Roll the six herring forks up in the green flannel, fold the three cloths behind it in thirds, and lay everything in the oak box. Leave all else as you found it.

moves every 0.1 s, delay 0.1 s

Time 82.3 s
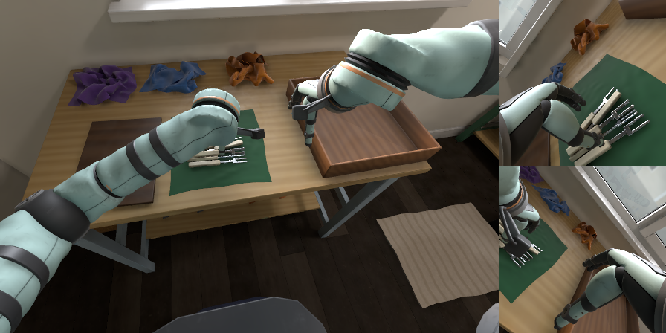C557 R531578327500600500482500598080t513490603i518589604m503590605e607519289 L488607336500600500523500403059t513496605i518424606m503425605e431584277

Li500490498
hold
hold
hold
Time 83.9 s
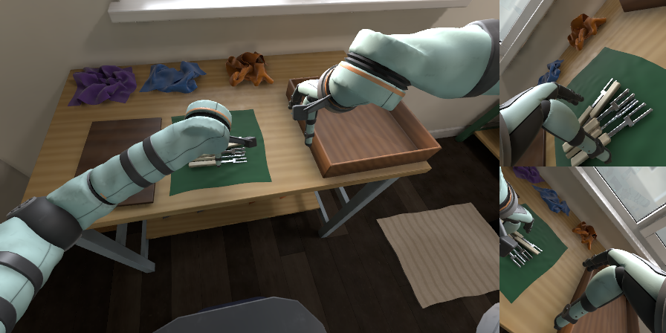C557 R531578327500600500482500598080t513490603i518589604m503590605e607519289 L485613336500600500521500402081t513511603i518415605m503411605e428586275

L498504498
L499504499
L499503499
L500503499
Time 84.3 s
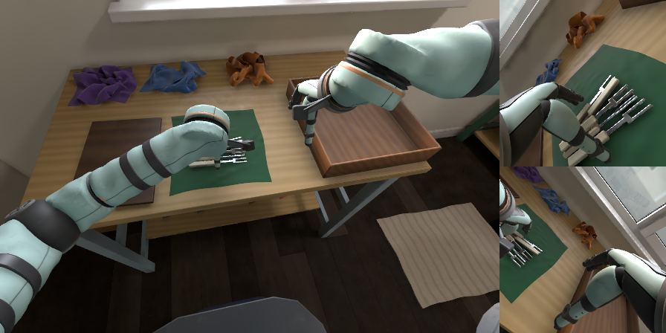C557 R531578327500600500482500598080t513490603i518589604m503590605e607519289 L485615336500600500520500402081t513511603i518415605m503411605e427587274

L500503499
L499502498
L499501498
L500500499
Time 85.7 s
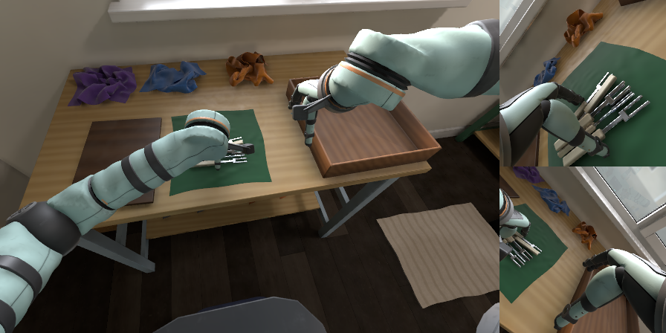C557 R531578327500600500482500598080t513490603i518589604m503590605e607519289 L485617335500600500520500402078t513506604i517417606m504412605e427588273

Lt500498500i500496499m499500500
Lt500495501i500499500m500501500
Lt500495501i501500500m500501500
Li500501500
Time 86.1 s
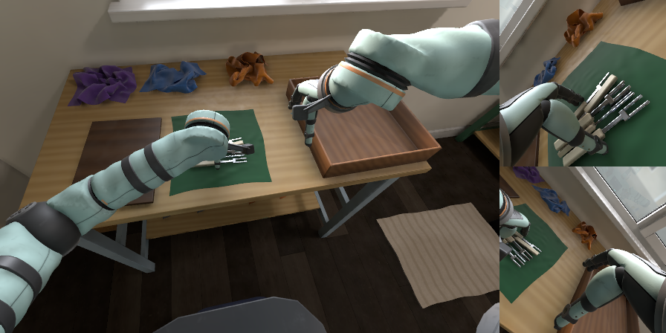C557 R531578327500600500482500598080t513490603i518589604m503590605e607519289 L485617335500600500520500402074t513502605i517416606m503413605e427588273

Lt500502499i500499499m500502500
Lt500505499i500500499m499500500
Lt500499500i500501500m500502500
Lt500496500i500502501m500503500
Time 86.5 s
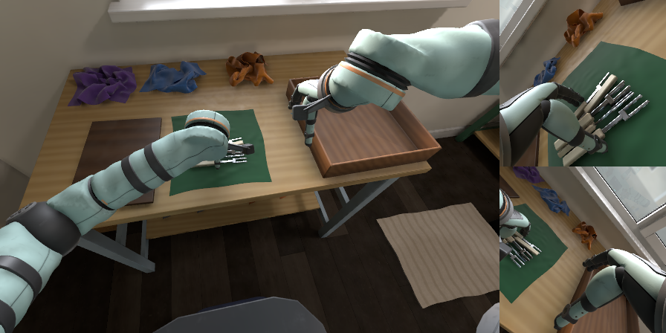C557 R531578327500600500482500598080t513490603i518589604m503590605e607519289 L485617335500600500520500402074t513502605i518417605m503415605e427588273

Lt500501500i500501500m500502500
Lt500501500i500502500
Lt500498500i500504500m500501500
Lt500496500i500503500
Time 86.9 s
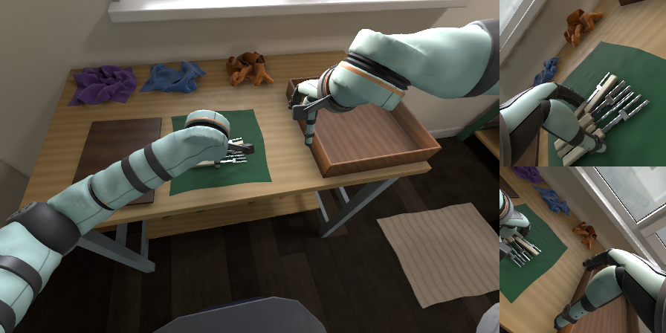C557 R531578327500600500482500598080t513490603i518589604m503590605e607519289 L485617335500600500520500402071t513502605i518419606m503417605e427588273

hold
Lt500498500i500502500m500501500
Lt500498500i500502500m500502500
hold
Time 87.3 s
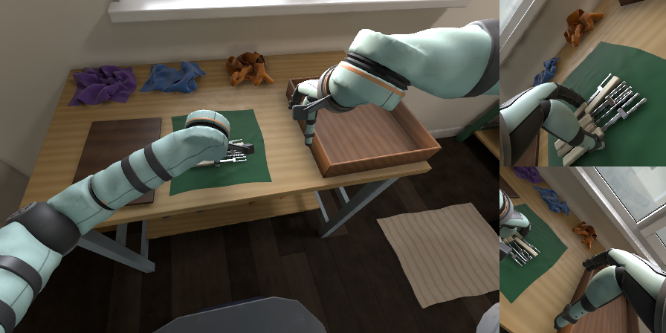C557 R531578327500600500482500598080t513490603i518589604m503590605e607519289 L485617335500600500520500402066t513498605i518421606m503418605e427588273

Lt500498500i500502500
Lt500497500i500503500m500502500
hold
hold
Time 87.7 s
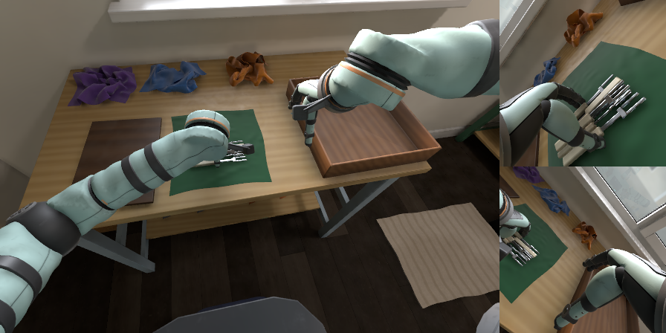C557 R531578327500600500482500598080t513490603i518589604m503590605e607519289 L485617335500600500520500402062t513496605i518423606m503420605e427588273

Lt500497500i500503500m500502500
Lt500498500
Lt500497500
Li500503500m500501500
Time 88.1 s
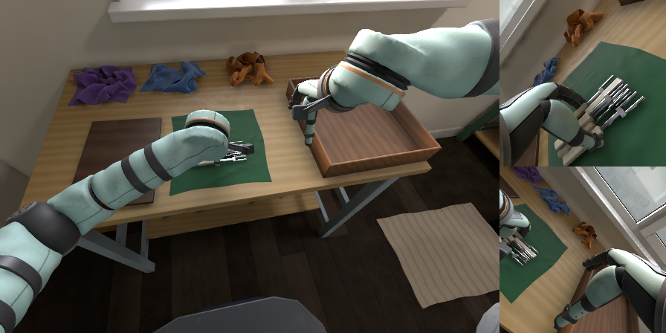C557 R531578327500600500482500598080t513490603i518589604m503590605e607519289 L485617335500600500520500402060t513495605i518424605m503422605e427588273

Lt500497500m500501500
Li500503500
L500498498t500497500i500504500m500501500
hold
Lt500496500m500501500
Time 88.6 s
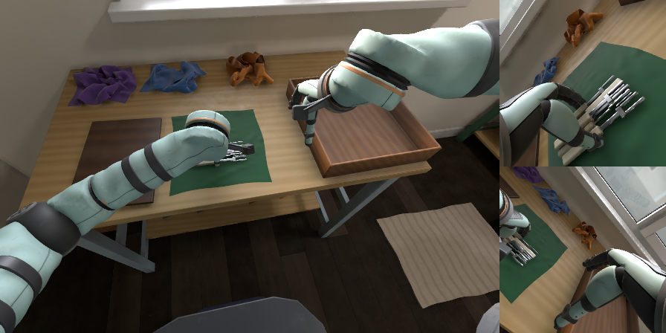C557 R531578327500600500482500598080t513490603i518589604m503590605e607519289 L485617335500600500520500402059t513495605i518424605m503422605e427588273

Lm500501500
hold
Lt501496500
Lm500501500
hold
Lm500502500
hold
hold
Lm500501500
Lt500495500
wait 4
Lt500496500
hold
hold
Lt501495500i499504501
hold
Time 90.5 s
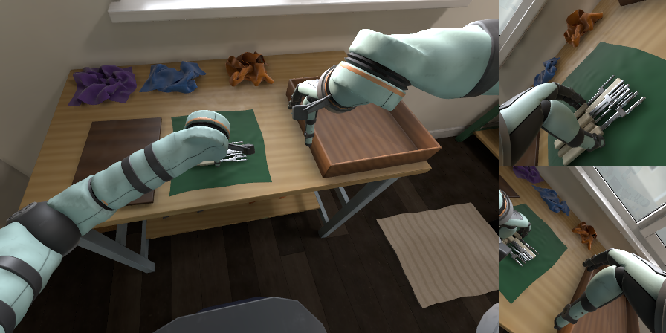C557 R531578327500600500482500598080t513490603i518589604m503590605e607519289 L485617335500600500520500402058t513495605i518425605m503423605e427588273

Li499504500
Lt500495500
Li500504500
hold
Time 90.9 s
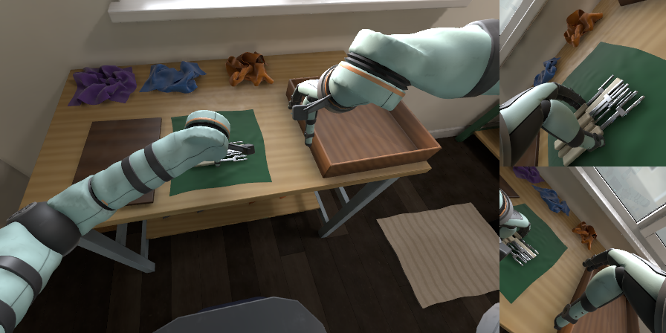C557 R531578327500600500482500598080t513490603i518589604m503590605e607519289 L485617335500600500520500402058t513495605i517425605m503423605e427588273

hold
hold
hold
hold
hold
hold
hold
Lt499495500
hold
hold
Lt500495500
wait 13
Lt501495500
hold
hold
Lt500495500
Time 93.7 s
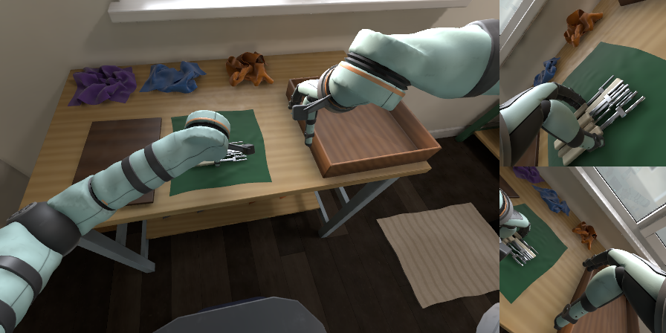C557 R531578327500600500482500598080t513490603i518589604m503590605e607519289 L485617335500600500520500402058t513495605i517425605m503423605e427588273

hold
hold
Li500504500
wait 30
Lt499495500
hold
hold
Lt500495500
hold
hold
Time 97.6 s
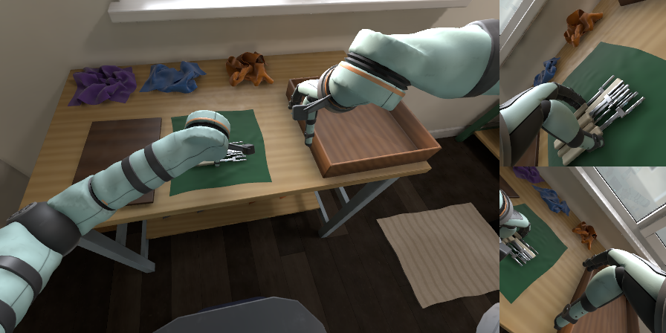C557 R531578327500600500482500598080t513490603i518589604m503590605e607519289 L485617335500600500520500402058t513495605i518425605m503423605e427588273

hold
Lt501495500
hold
hold
hold
Lt500495500
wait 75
Lt501495500
hold
hold
Lt500495500
hold
hold
hold
hold
hold
hold
hold
hold
hold
hold
hold
hold
hold
hold
hold
hold
Li501504500
hold
Li500504500
hold
hold
hold
hold
hold
hold
hold
hold
hold
hold
hold
hold
hold
hold
hold
hold
hold
hold
hold
hold
hold
hold
hold
hold
hold
hold
hold
hold
hold
hold
hold
hold
hold
hold
hold
hold
hold
hold
hold
hold
hold
hold
hold
hold
hold
hold
hold
hold
hold
hold
hold
hold
hold
hold
hold
hold
hold
hold
hold
hold
hold
Lt501491500i499507500m500503499
Lt501485499i499510500m500505499
Lt501484499i499511500
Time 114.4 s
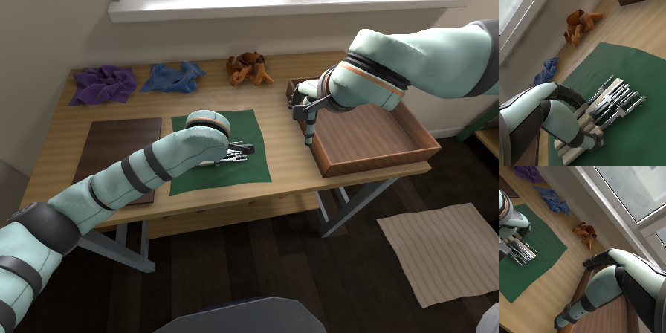C557 R531578327500600500482500598080t513490603i518589604m503590605e607519289 L485617335500600500520500402058t513495605i518425605m503424605e427588273

Lt501483499i500512500m500505500
hold
hold
hold
hold
hold
hold
hold
hold
hold
hold
hold
hold
hold
hold
hold
hold
Lt500483499
hold
hold
hold
hold
hold
hold
Lt501484499
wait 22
Lt502483499
hold
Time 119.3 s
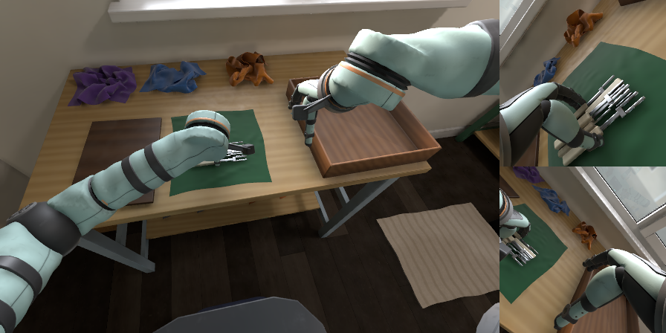C557 R531578327500600500482500598080t513490603i518589604m503590605e607519289 L485617335500600500520500402056t513494605i518426605m503425605e427588273

hold
Lt501484499
hold
hold
hold
hold
Lt500484499
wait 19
Lt500491500i500506500m500503500
Lt500499500i500501500m500501500
Lt500501500i500499500m500499500
Lt500501500i500498500m500498500
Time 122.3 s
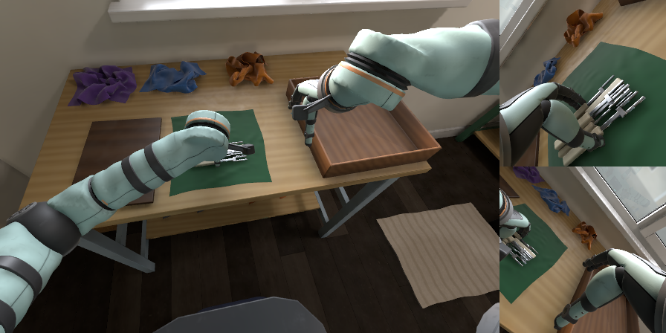C557 R531578327500600500482500598080t513490603i518589604m503590605e607519289 L485617335500600500520500402058t513495605i518425605m503424605e427588273

Lt500501500i500498500m500497500
Lt500502500i500497500m500497500
Lt500507500i500495500m500495500
Lt500506500
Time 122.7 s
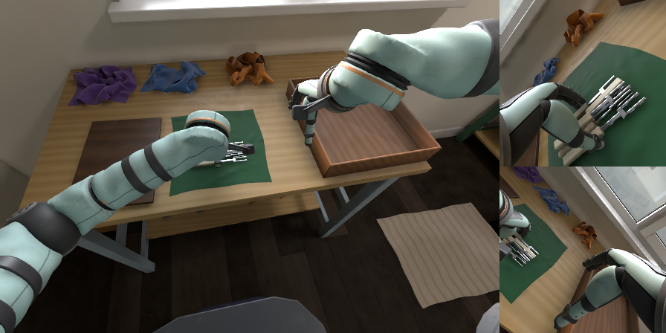C557 R531578327500600500482500598080t513490603i518589604m503590605e607519289 L485617335500600500520500402063t513497605i518422605m503421605e427588273

Lm500498500
L499498498
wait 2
L500495499e499495503
L500491499
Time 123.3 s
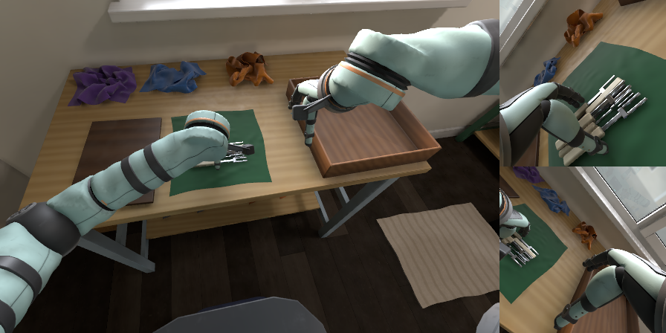C557 R531578327500600500482500598080t513490603i518589604m503590605e607519289 L485617335500600500520500402072t513503605i518419605m503418605e427588273

L499488499
L499486499
L499486499
L499487498t500498500i500502500m500502500
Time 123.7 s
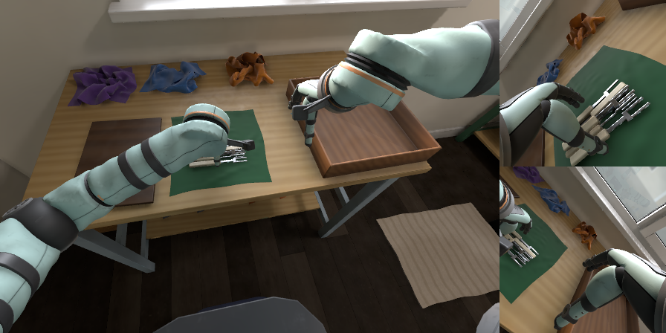C557 R531578327500600500482500598080t513490603i518589604m503590605e607519289 L485613335500600500520500402072t513503605i518419605m503418605e426586275

L495488495t500496500i500503500
L489489490t500499500i500502500m500502500
L482491484500501500500t500496500i500505500m500505500
L478492479t499496500i500505500m500505500
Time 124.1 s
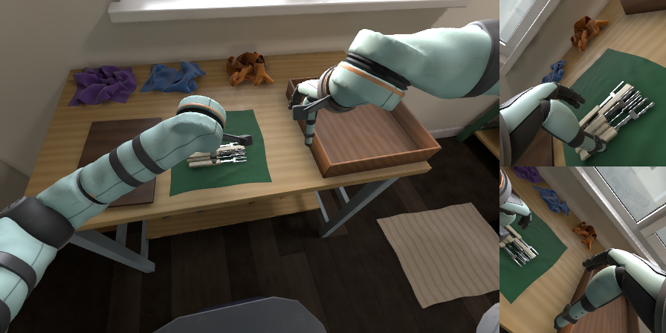C557 R531579327500600500482500598080t513490603i518589604m503590605e607519289 L482608333500600500520500402067t513500605i518421605m503420605e424585274

L477494478500501500500i500505500m500505500
L479496478t500494500i500505500m500505500
L482499479t500491500i500505500m500505500
L484502480t500490500i500505500m500507500
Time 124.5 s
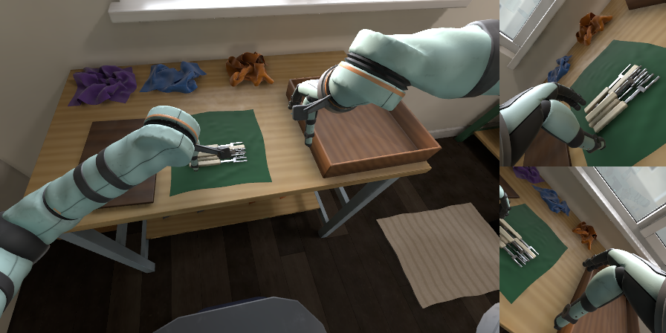C557 R531578327500600500482500598080t513490603i518589604m503590605e607519289 L473606324500600500518500402057t513496605i518427605m503426605e415588269

L486505481t500492500i500505500m500505500
L488507482t500497500i500505500m500505500
L490507485t500497500i500505500m500505500
L493505488t500497500i500505500m500505500
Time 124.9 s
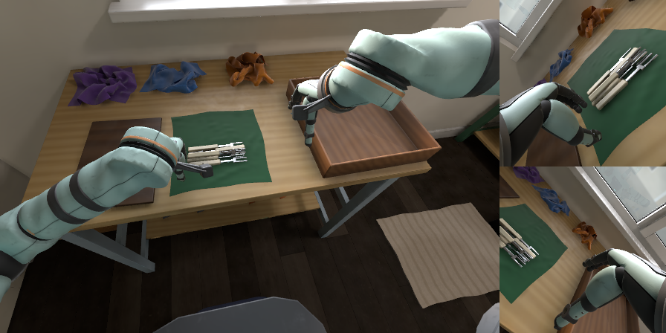C557 R531578327500600500482500598080t513490603i518589604m503590605e607519289 L467608316500600500518500402042t513487605i518433605m503432605e408591262

L497502493t500496499i500502500m500501500
Lt500499500i500502500m500502500
Lt500496500i500503500
Lt500492499i500506499m500504499
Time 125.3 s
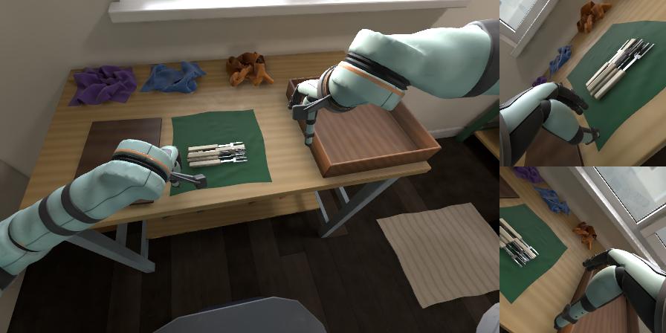C557 R531578327500600500482500598080t513490603i518589604m503590605e607519289 L465610313500600500518500402035t513484604i518437605m503436605e406592260

Lt500501500i500501500m500501500
R498499497499500501500 Lt500502500i500498500
R495501494497501504500
R490504490494502507500 Lt500502500
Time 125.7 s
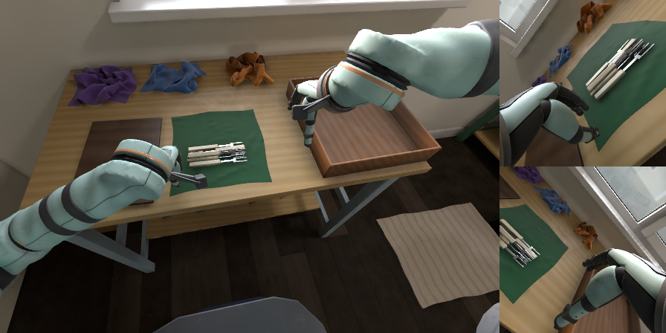C557 R530579326498600499482501598080t513490603i518589604m503590605e607520289 L465610313500600500518500402032t513482604i518438605m503438605e406592260

R485506485490503511500e499504503
R480507479486504516500e500505502
R476506474481506520500e502506501
R471503470476508524500e501509502 Le498498502
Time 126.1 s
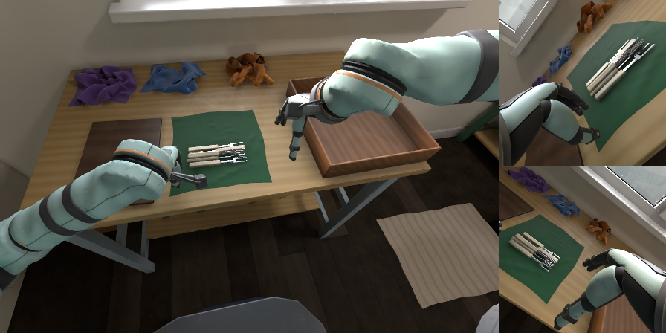C557 R522582319479596482486515598080t513490603i518589604m503590605e607521290 L465610314500600500518500402033t513484604i518437605m503438605e406592260

R467498467472512527500e501511503
R465491465467515529500e501512503
R464483465461519531500e503512502
R464474470455523533500e502514502
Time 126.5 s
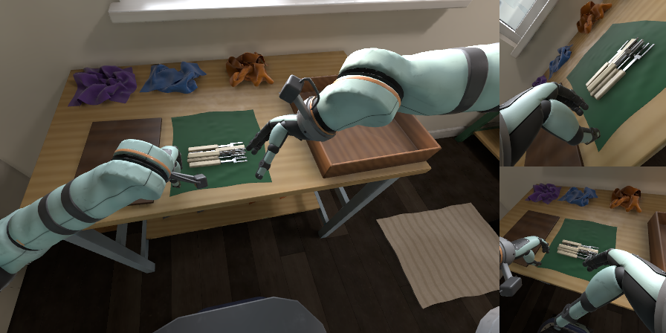C557 R506579303438563453490553584080t513490603i518589604m503590605e608525291 L465610313500600500518500402033t513484604i518437605m503438605e406591260

R466465479449526534500e502516502
R472460491444529533500e504517501
R479458506439532533500e503518501 L500499499
R486458521436534532500e501519502
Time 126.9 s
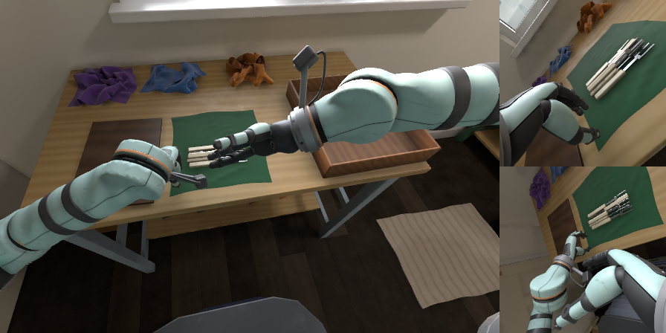C557 R492562297406487468477593529080t513490603i518589604m503590605e609531291 L465611314500600500518500402033t513484604i518437605m503438605e406591260

R494462535434534532500
R502469545432534532500
R509477550431533533500
R513487549431531534500e493515507
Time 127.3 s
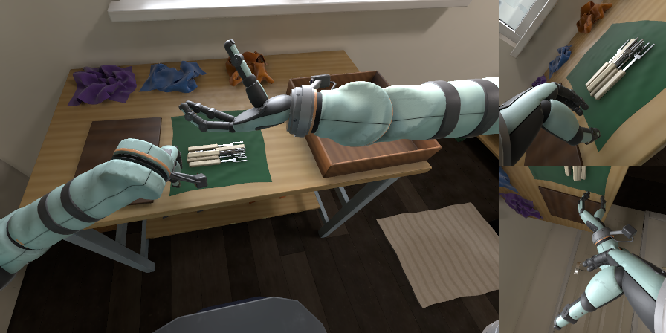C557 R491546317428453551433565464080t513490603i518589604m503590605e609537292 L465610313500600500518500402033t513484604i518437605m503438605e406591260

R518499546432530534500e492512507
R521511539435530534500e492512507
R523521530438531533500e493513506
R523528520442531531500e492513506
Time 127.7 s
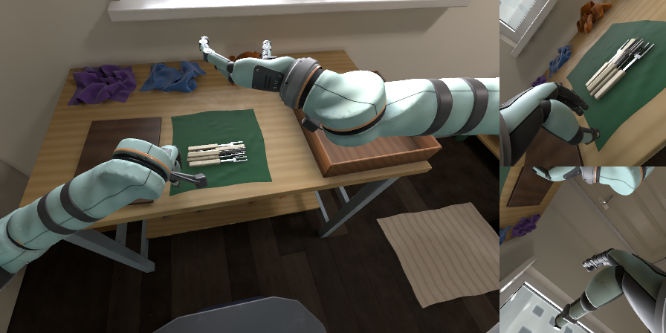C557 R501549337476510597404484478080t513490603i518589604m503590605e607542294 L466610313500600500518500402033t513484604i518437605m503438605e406591260

R523531509448531528500e491512506
R522533501452531524500e494512505
R520531494457530520500
R518527488462529517500
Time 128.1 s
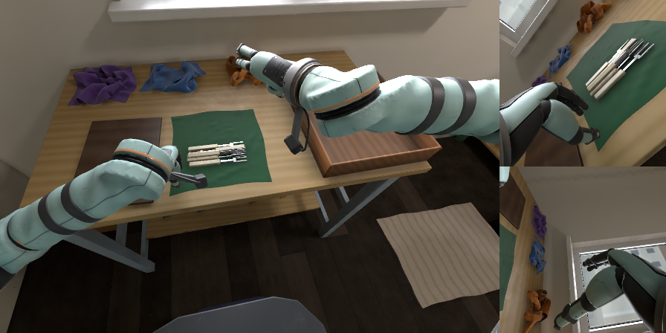C557 R511566340499573568423456546080t513490603i518589604m503590605e604547296 L465610313500600500518500402033t513484604i518437605m503438605e406591260

R516523484468527513500e493510504
R514519483472525509500e493511504
R512516483476521507500e494509503
R510512483480518505500e495507503
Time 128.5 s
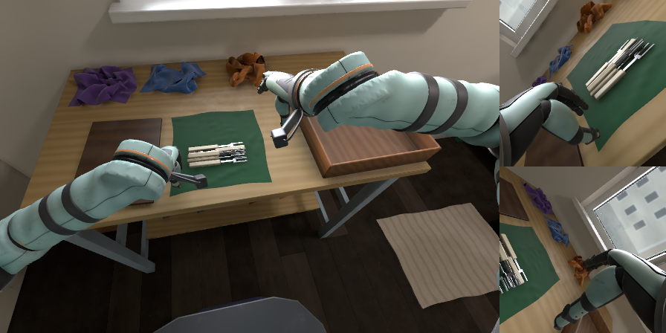C557 R518577333501596527457476587080t513490603i518589604m503590605e602551298 L465611314500600500518500402033t513484604i518437605m503438605e406591260

R509508485484515503500e495506503
R507505488488512501500e496505502
R505503490491509501500e496504501
R504501492494506500500e497504501
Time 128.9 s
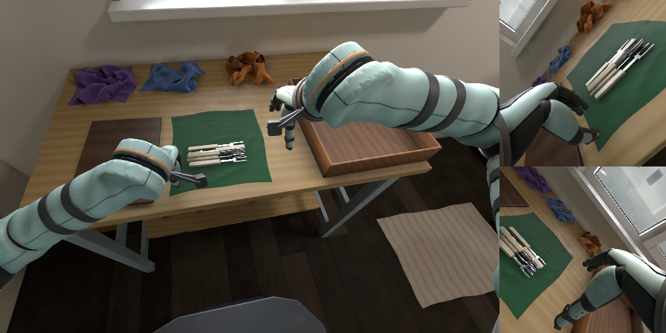C557 R522581326500600504477496597080t513490603i518589604m503590605e601553298 L465610313500600500518500402033t513484604i518437605m503438605e406591260

R502500495497504500500
hold
hold
hold
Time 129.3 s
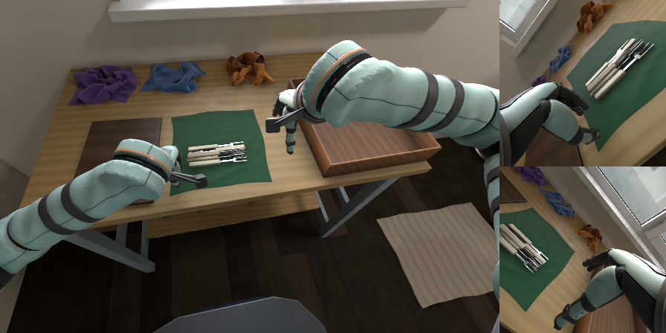C557 R523582325500600500482500598080t513490603i518589604m503590605e600554298 L465610313500600500518500402033t513484604i518437605m503438605e406591260

hold
hold
R500498498
R500497498
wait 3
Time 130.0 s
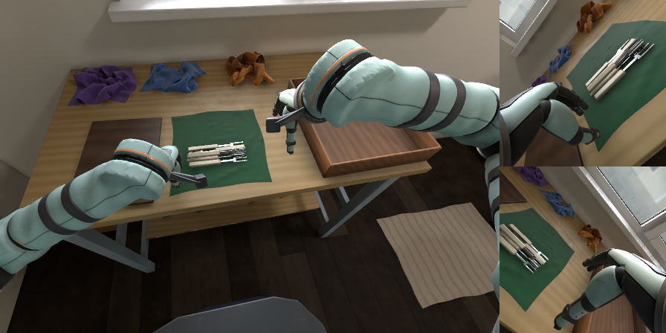C557 R523582324500600500482500598080t513490603i518589604m503590605e600553299 L465610313500600500518500402033t513484604i518437605m503438605e406591260

R497502498t500504501i500496501m500496500
R494508497t500507501i500493501m500492500
R492513496t500511501i500488501m500488500
R491517496t500513500i500488500m500488500
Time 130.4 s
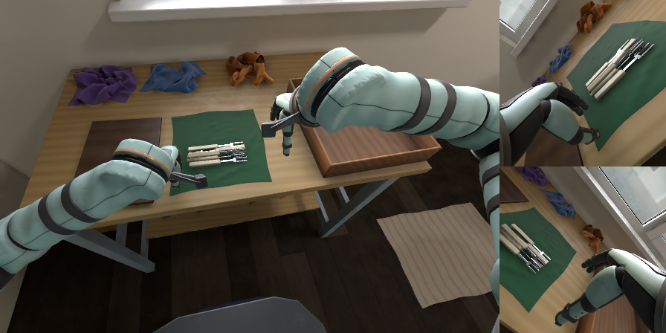C557 R521584324500600500482500598077t513494604i518584605m503584605e599555299 L465610313500600500518500402033t513484604i518437605m503438605e406591260

R491519496t500512500i500489500m500488500
R491520497t500512500i500489500m500488500
R492520497t500512500i500489500m500488500
R493520496t500506500i500496500m500495500
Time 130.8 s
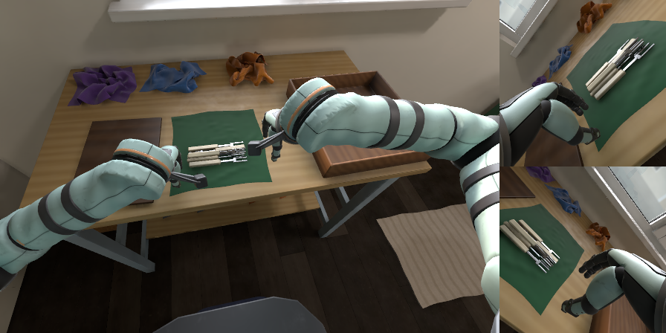C557 R517594323500600500482500598048t513509605i518569606m503570605e596561300 L465610313500600500518500402033t513484604i518437605m503438605e406591260

R494520497t500504500i500495500m500495500
R494520497t500499500i500499500m500499500e494521496
R495520497t500507499i500493499m500497499
R496520498500500500500t500501500i500498500m500498500
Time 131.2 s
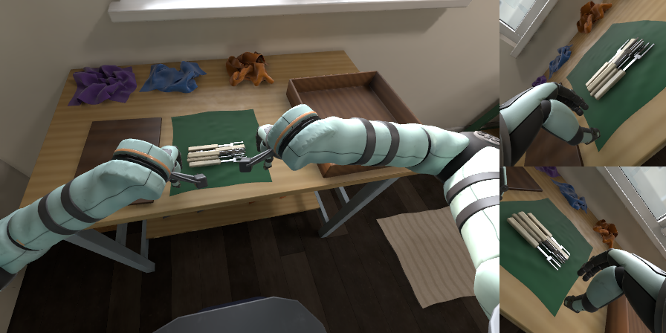C557 R514603322500600500482500598038t513513605i518564606m504564605e593569299 L466610313500600500518500402033t513484604i518437605m503438605e406591260

R497516498t500505499i500496499
R498511498t500499500i500502500
R499505499
hold
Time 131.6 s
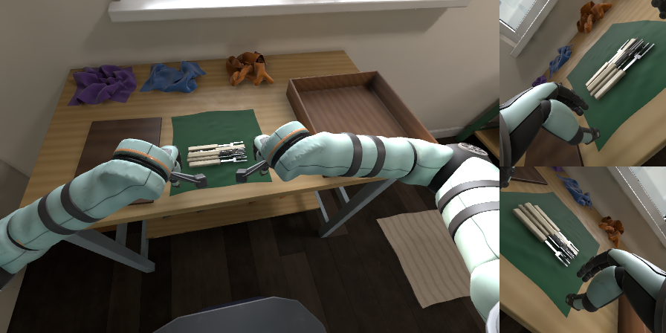C557 R513610322500600500482500598032t513517604i518561605m504562605e592574297 L466610313500600500518500402033t513484604i518437605m503438605e406591260

hold
hold
R500500498 L500500499
R500502499 L500502499
R500503500 L501503499
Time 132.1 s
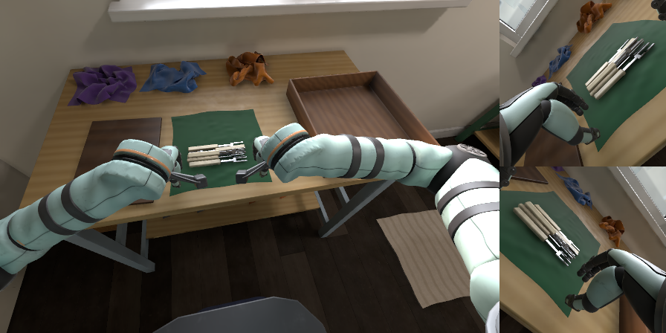C557 R513611322500600500482500598034t513516604i518563605m504562605e592575297 L465611313500600500518500402033t513484604i518437605m503438605e406591260

R500503500 L501504500
R500504499 L501504500
R499504499 L501504499
R499504500 L501504499
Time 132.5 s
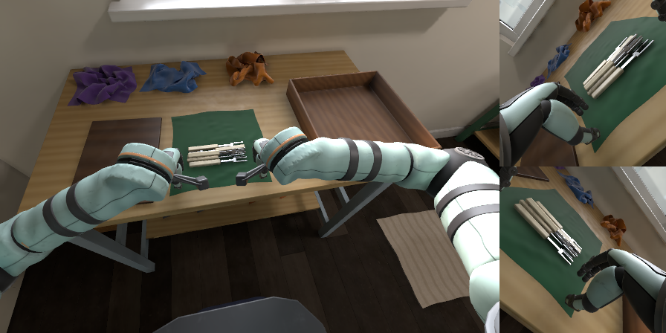C557 R513613322500600500482500598034t513516604i518563605m504562605e592576296 L466613314500600500518500402033t513484604i518437605m503438605e406592259

R500504500 L500504499
R500503499 L500504499
R500503499 L501503499
R500503499 L501502500
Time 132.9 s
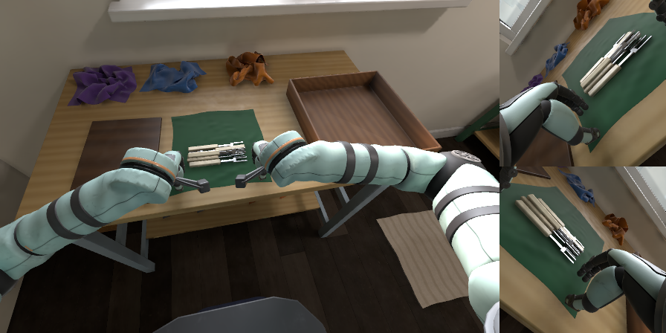C557 R513615322500600500482500598034t513516604i518563605m504562605e592578295 L466616314500600500518500402033t513484604i518437605m503438605e406593258

R500502499 L500502500
R500502499 L500502499
R500502499 L500502498
R500501499 L500502499
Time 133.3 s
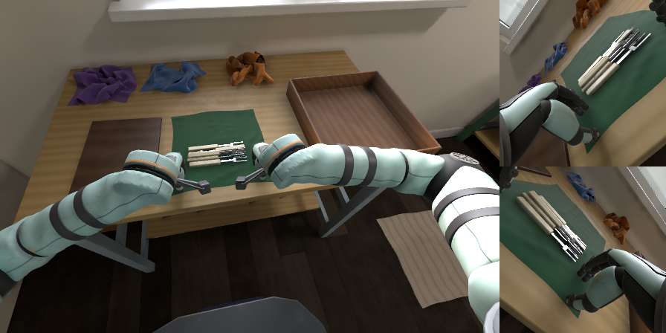C557 R513617322500600500482500598034t513516604i518563605m504562605e592579295 L466617314500600500518500402033t513484604i518437605m503438605e406594258

R500501499 L500501499
R500501499 L500501499
R500501499 L500502499m500499500
R500499499 L500498499
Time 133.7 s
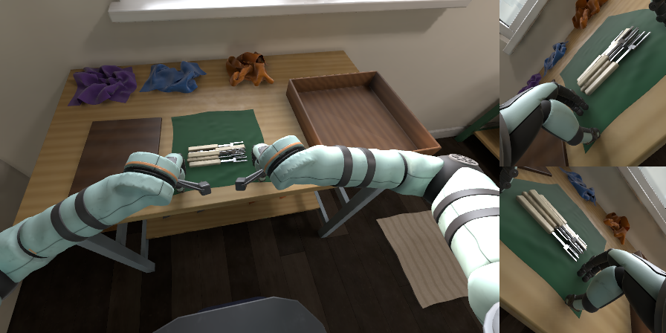C557 R513618323500600500482500598034t513516604i518563605m504562605e592579295 L466618314500600500518500402033t513484604i518437605m503438605e406594258

hold
hold
Rm500501500
hold
L500499499
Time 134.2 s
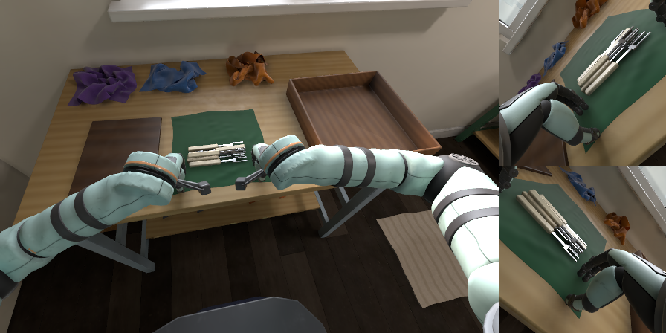C557 R513618322500600500482500598034t513516604i518563605m504563605e592579295 L466618314500600500518500402034t513484604i518437605m503437605e406594258

Rt500500501
Rm500501501
L500500499
R500500499t499500500
L500501499
Lt500501500
hold
Li500501500
hold
Rt500499500m500500499 Lm500500501
hold
R500500500t500502500i500497500m500497500 Lt500498500i500503500m500502500
R500500501t500507499m500498500 L500501500t501492499i500505499
